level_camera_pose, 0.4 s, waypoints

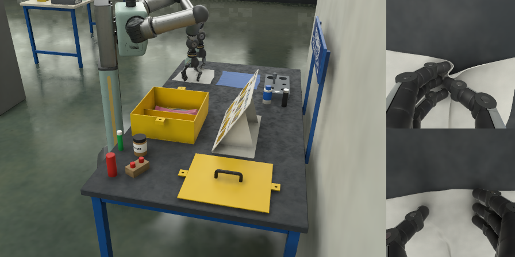R -1 892 2241, -1 100 -1, -97 -1 25, 64, tips 0 -42 145, 23 40 147, 0 40 147, -23 40 147. L 53 894 2432, 0 100 0, 97 0 -25, 0, tips 0 -2 143, 23 -9 146, 0 -19 146, -23 -9 145. Base. Camera 912, 0 49 87, 100 -1 0
R500723810499600499403499525064t500500500i500500500m500500500r500500500 L513723858500600500597500475000t500500500i500500500m500500500r500500500 B500500500

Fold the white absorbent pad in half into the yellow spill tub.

R500724810500600499403500525056t500504500i500496500m500495500r500496500 L513723858501600500597499474000t500497499i500500499m500501499 B500500501
